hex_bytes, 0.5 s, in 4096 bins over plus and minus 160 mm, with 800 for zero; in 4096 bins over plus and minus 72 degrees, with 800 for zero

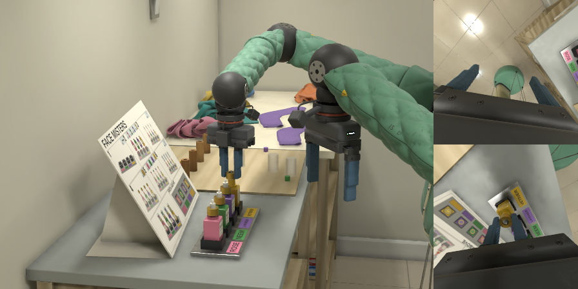R 28 530 1711, 0 100 0, 86 0 -51, 25. L 198 407 1234, 0 100 0, -41 0 91, 110. Camera 642, 0 26 97, 100 1 0

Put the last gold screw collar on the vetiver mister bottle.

802805838800800800FFF800800800800800800000
